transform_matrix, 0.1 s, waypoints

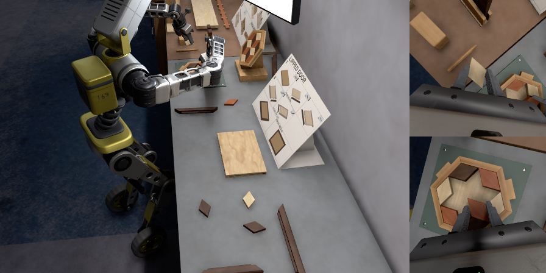R 532 96 888, -1 45 -89, 100 3 0, 37. L 565 313 943, 42 8 -91, 17 -98 0, 37. Base. Camera -359 -1220 1897, 41 60 -69, 83 -56 0
right matrix: -0.026 1.000 -0.014 0.532 0.894 0.030 0.447 0.096 0.447 -0.001 -0.895 0.888; gripper: 0.037
left matrix: 0.893 0.173 0.415 0.565 0.155 -0.985 0.076 0.313 0.422 -0.004 -0.907 0.943; gripper: 0.037
base: 0.000 0.000 0.000

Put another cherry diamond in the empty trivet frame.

right matrix: -0.035 0.999 -0.018 0.532 0.894 0.039 0.446 0.095 0.446 0.000 -0.895 0.884; gripper: 0.031
left matrix: 0.895 0.159 0.417 0.565 0.142 -0.987 0.071 0.314 0.423 -0.004 -0.906 0.943; gripper: 0.031
